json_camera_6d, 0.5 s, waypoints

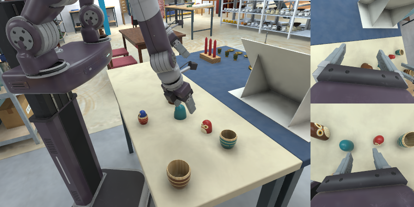R 111 9 715, 39 60 69, 66 34 -67, 61. L 154 -245 955, 70 71 12, -7 23 -97, 94. Base. Camera 487, -10 -86 -51
{"right": {"position": [0.111, 0.009, 0.715], "rotation": [0.644, -0.719, 0.262, 0.656, 0.342, -0.672], "gripper": 0.061}, "left": {"position": [0.154, -0.245, 0.955], "rotation": [0.712, -0.669, -0.212, -0.069, 0.234, -0.970], "gripper": 0.094}, "base": [0.000, 0.000, 0.000]}

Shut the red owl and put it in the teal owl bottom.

{"right": {"position": [0.187, 0.041, 0.702], "rotation": [0.708, -0.682, 0.183, 0.560, 0.384, -0.734], "gripper": 0.061}, "left": {"position": [0.154, -0.244, 0.955], "rotation": [0.713, -0.669, -0.213, -0.069, 0.234, -0.970], "gripper": 0.094}, "base": [0.000, 0.000, 0.000]}
